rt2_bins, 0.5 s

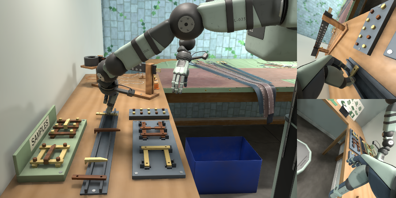R 328 -208 68, -1 0 -100, 36 93 -1, 81, tips 13 -10 103, 18 89 104, 3 90 105, -11 90 102. L 605 -29 33, 21 -2 -98, 6 100 -1, 10, tips 13 -24 105, 13 -56 106, 5 -36 62, -8 -34 55. Base. Camera 440 859 399, 3 -94 -34, -100 -3 1

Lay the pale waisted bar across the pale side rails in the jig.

0 128 128 128 128 128 128 0 128 128 128 128 128 128 128 128 128 128 128 128 128 128 123 128 128 128 254 128 123 128 129 134 128 128 128 128 128 128 128 128 128 128
